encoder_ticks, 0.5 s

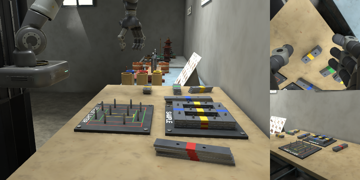R joints -33 26 24 87 -34 81 -12, 426 447 244, 0 0 -100, 68 74 0, 79, tips 0 -59 176, 30 43 178, 0 43 178, -30 43 178. Torso joints 772. Base. Camera 633 -977 334, -13 96 -24, 99 13 -1
1673,2349,2322,3041,1657,2973,1914,79,0,-59,176,30,43,178,0,43,178,-30,43,178,772,0,0,2048

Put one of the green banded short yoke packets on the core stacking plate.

1706,2458,2245,2935,1662,2958,2023,37,0,-37,176,30,21,178,0,21,178,-30,21,178,772,0,0,2048
